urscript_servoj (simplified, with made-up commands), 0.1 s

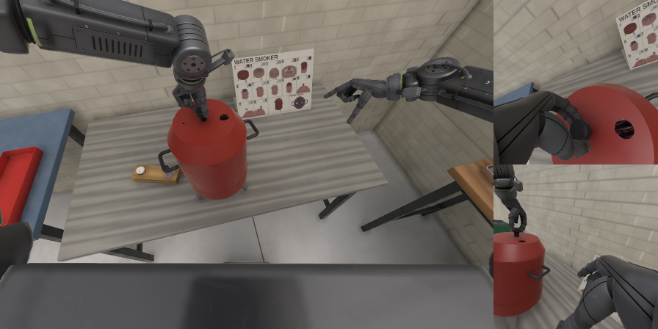R joints 98 64 -117 84 -20 45 133, 544 -258 422, -17 55 -82, 80 57 21, 59, tips 13 -9 104, 13 88 104, 5 36 62, -8 34 55, -18 32 50. L joints 118 27 -125 104 88 -73 114, 519 121 433, -18 -17 -97, -73 -64 25, 29, tips 13 -21 105, 20 -63 106, 5 -63 105, -8 -34 55, -18 -33 50. Torso joints 863. Base. Head 0 59. Camera 123 -2 817, 51 0 -86, 0 -100 0
right: servoj([1.7143, 1.1134, -2.0383, 1.4607, -0.3571, 0.7873, 2.3288])
right: rq_move(69)
right: set_thumb([0.013, -0.009, 0.104])
right: set_index([0.013, 0.088, 0.104])
right: set_middle([0.005, 0.036, 0.062])
right: set_ring([-0.008, 0.034, 0.055])
right: set_little([-0.018, 0.032, 0.050])
left: servoj([2.0635, 0.4799, -2.1800, 1.8216, 1.5325, -1.2678, 1.9964])
left: rq_move(163)
left: set_thumb([0.013, -0.021, 0.105])
left: set_index([0.020, -0.063, 0.106])
left: set_middle([0.005, -0.063, 0.105])
left: set_ring([-0.008, -0.034, 0.055])
left: set_little([-0.018, -0.033, 0.050])
set_torso([0.863])
set_base([0.000, 0.000, 0.0000])
set_head([0.0015, 1.0304])

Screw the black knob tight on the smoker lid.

right: servoj([1.7134, 1.1121, -2.0378, 1.4585, -0.3562, 0.7883, 2.3282])
right: set_index([0.012, 0.088, 0.105])
right: set_little([-0.017, 0.032, 0.050])
left: servoj([2.0607, 0.4758, -2.1793, 1.8162, 1.5347, -1.2707, 1.9994])
left: rq_move(217)
left: set_thumb([0.014, -0.033, 0.102])
left: set_index([0.020, -0.056, 0.105])
left: set_middle([0.005, -0.057, 0.104])
left: set_ring([-0.008, -0.034, 0.053])
left: set_little([-0.017, -0.033, 0.048])
set_head([-0.0013, 1.0311])
